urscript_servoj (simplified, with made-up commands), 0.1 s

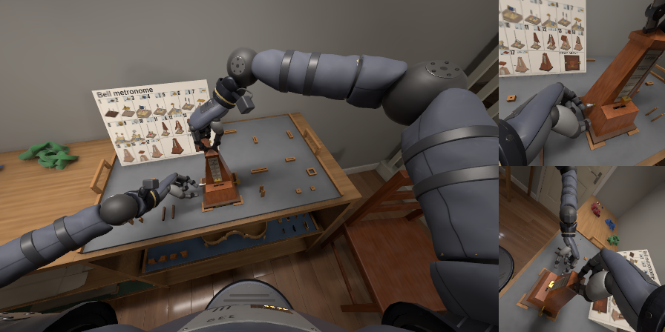R joints 102 11 -97 81 126 -57 -42, 482 112 1070, 0 1 -100, -22 97 1, 3, tips 15 34 124, 15 61 126, 7 44 67, -10 42 60, -21 40 54. L joints 6 69 -35 129 25 -32 96, 447 189 899, 16 -69 -71, -97 -22 0, 11, tips 15 -29 124, 15 -66 125, 6 -43 75, -10 -40 66, -22 -39 59. Torso joints 703. Base. Head 0 50. Camera 125 0 1410, 64 0 -77, 0 -100 0
right: servoj([1.7884, 0.1971, -1.6896, 1.4137, 2.2073, -1.0035, -0.7273])
right: rq_move(247)
right: set_thumb([0.015, 0.034, 0.124])
right: set_index([0.015, 0.061, 0.126])
right: set_middle([0.007, 0.044, 0.067])
right: set_ring([-0.010, 0.042, 0.060])
right: set_little([-0.021, 0.040, 0.054])
left: servoj([0.1030, 1.2117, -0.6196, 2.2500, 0.4396, -0.5522, 1.6796])
left: rq_move(227)
left: set_thumb([0.015, -0.029, 0.124])
left: set_index([0.015, -0.066, 0.125])
left: set_middle([0.006, -0.043, 0.075])
left: set_ring([-0.010, -0.040, 0.066])
left: set_little([-0.022, -0.039, 0.059])
set_torso([0.703])
set_base([0.000, 0.000, 0.0000])
set_head([0.0016, 0.8733])

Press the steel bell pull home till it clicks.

right: servoj([1.7751, 0.1936, -1.6994, 1.4083, 2.2015, -1.0027, -0.7353])
right: rq_move(255)
right: set_thumb([0.015, 0.041, 0.122])
right: set_index([0.016, 0.054, 0.124])
right: set_ring([-0.010, 0.042, 0.059])
left: servoj([0.1247, 1.1896, -0.6305, 2.2481, 0.4478, -0.5758, 1.6660])
left: set_middle([0.006, -0.043, 0.074])
left: set_little([-0.021, -0.039, 0.060])
set_base([0.000, 0.000, -0.0001])
set_head([0.0038, 0.8723])
